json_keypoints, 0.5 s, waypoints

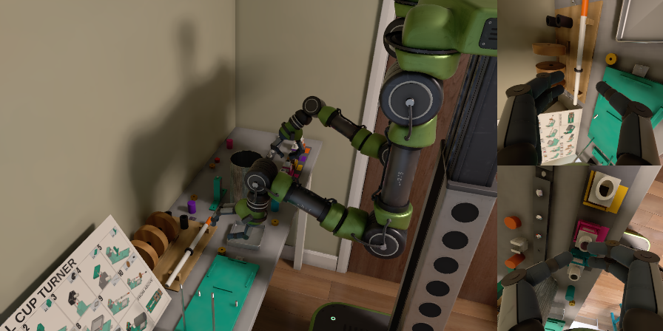R 436 -311 894, 9 3 -100, -94 -34 -9, 19, tips 0 -19 130, 12 18 131, -12 17 131. L 506 202 929, 71 0 -71, -71 0 -71, 47, tips 0 33 145, 12 -31 147, -12 -31 147. Base. Camera 157 1104 1751, 25 -81 -53, -95 -30 2
{"right": {"points": [426.0, -314.5, 1013.1, 454.4, -304.6, 895.3, 418.0, -317.8, 891.9], "thumb": [0.0, -18.6, 129.8], "index": [11.5, 17.5, 130.7], "middle": [-11.5, 17.1, 130.8]}, "left": {"points": [421.3, 201.9, 1013.5, 482.6, 201.8, 905.0, 530.1, 201.9, 952.7], "thumb": [0.0, 32.8, 145.3], "index": [11.5, -31.5, 146.6], "middle": [-11.5, -31.5, 146.6]}, "base": [0.0, 0.0, 0.000]}

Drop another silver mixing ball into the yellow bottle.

{"right": {"points": [518.6, -288.8, 966.9, 548.0, -282.7, 849.1, 509.9, -290.2, 845.6], "thumb": [0.0, -18.7, 129.7], "index": [11.5, 17.7, 130.6], "middle": [-11.5, 17.2, 130.8]}, "left": {"points": [421.8, 201.8, 1013.4, 482.9, 201.8, 904.8, 530.5, 201.8, 952.5], "thumb": [0.0, 33.1, 145.4], "index": [11.5, -32.1, 146.2], "middle": [-11.5, -32.1, 146.2]}}
